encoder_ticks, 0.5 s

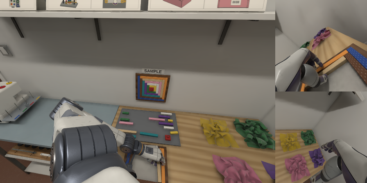R joints 105 10 -74 81 -113 97 -114, 595 35 522, 0 0 -100, 100 0 0, 96, tips 15 -12 123, 21 106 124, 4 106 125, -13 107 122, -28 104 102. L joints -25 67 -29 111 42 7 -1, 348 267 34, 30 -25 -92, -71 58 -39, 13, tips 15 -27 124, 15 -67 125, 7 -44 73, -10 -40 66, -22 -39 59. Torso joints 790. Base. Camera 95 75 738, 42 70 -58, 86 -52 0
3243,2161,1204,2969,757,3157,755,96,15,-12,123,21,106,124,4,106,125,-13,107,122,-28,104,102,1760,2815,1716,3314,2525,2128,2034,13,15,-27,124,15,-67,125,7,-44,73,-10,-40,66,-22,-39,59,790,0,0,2048

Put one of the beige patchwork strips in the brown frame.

3242,2161,1204,2968,757,3157,755,96,15,-12,123,21,106,124,4,106,125,-13,107,122,-28,104,102,1778,2805,1708,3314,2523,2113,2035,13,15,-27,124,15,-67,125,7,-44,74,-10,-40,65,-21,-39,59,790,0,0,2048
